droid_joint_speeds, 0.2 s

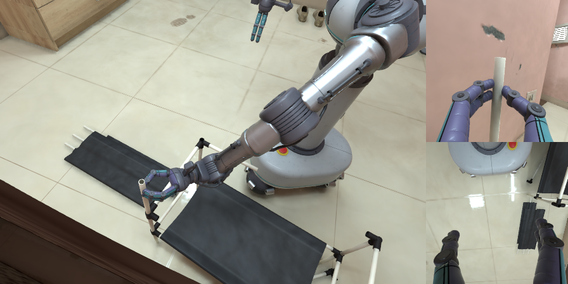R joints 134 -4 49 104 -43 -49 -18, 276 15 645, 0 0 -100, 0 100 0, 83, tips 0 -50 96, 8 49 97, -8 49 97. L joints 51 53 59 47 -25 79 78, 355 549 542, 63 74 25, 75 -66 6, 6, tips 0 10 96, 8 -8 97, -8 -8 96. Torso joints 13. Camera 187 702 1001, 15 -57 -81, -93 -36 8

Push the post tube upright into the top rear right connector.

[0.00, 0.00, 0.00, 0.00, 0.00, 0.00, 0.00, 0.00, 0.000, 0.000, 0.000, 0.000, 0.000, 0.000, 0.000, 0.000, 0.000, -0.04, -0.05, 0.00, -0.09, 0.02, -0.02, 0.03, 1.00, 0.000, 0.000, 0.000, 0.000, 0.000, 0.000, 0.000, 0.000, 0.000, 0.000]
